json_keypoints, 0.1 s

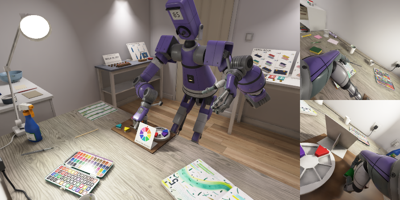R 517 -48 763, 0 0 -100, 100 0 0, 16, tips 17 25 107, 17 67 108, 6 44 75, -10 40 66. L 483 324 1057, 47 -62 -62, -69 -70 18, 96, tips 15 12 123, 21 -106 124, 4 -106 125, -13 -107 122. Base. Camera 1134 571 1342, -69 -61 -40, -66 75 -1
{"right": {"points": [516.5, -47.9, 882.5, 498.8, -47.9, 762.5, 534.6, -47.9, 762.6], "thumb": [17.2, 24.7, 106.8], "index": [17.5, 67.3, 107.9], "middle": [6.2, 43.7, 74.5], "ring": [-9.8, 40.4, 66.3]}, "left": {"points": [426.7, 399.3, 1132.0, 443.2, 283.8, 1067.6, 523.5, 365.0, 1047.2], "thumb": [15.0, 12.0, 123.1], "index": [21.1, -105.6, 124.2], "middle": [4.0, -106.2, 125.3], "ring": [-12.6, -106.9, 121.5]}, "base": [0.0, 0.0, 0.000]}

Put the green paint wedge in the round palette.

{"right": {"points": [516.5, -47.9, 897.5, 499.8, -47.9, 777.5, 533.6, -47.9, 777.6], "thumb": [16.2, 26.7, 104.8], "index": [17.5, 64.3, 105.9], "middle": [6.2, 43.7, 71.5], "ring": [-9.8, 40.4, 64.3]}}
